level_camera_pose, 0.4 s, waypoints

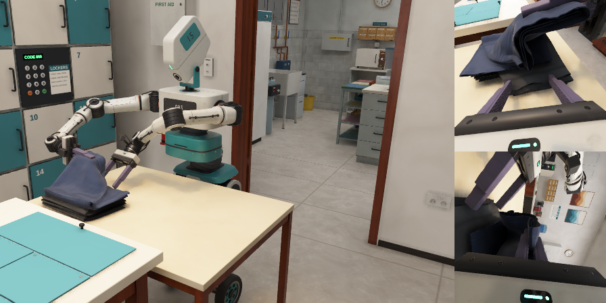R -569 562 1703, 84 9 -54, 7 -100 -5, 8. L -518 682 1741, -46 61 -64, -81 0 59, 100. Base. Camera 725, 1 29 96, 100 -3 0
R358641676584509446507400495008 L371670685454561436419500559100 B500500500

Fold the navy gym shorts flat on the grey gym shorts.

R358640676584509446507400495007 L371668685453560436419500559100
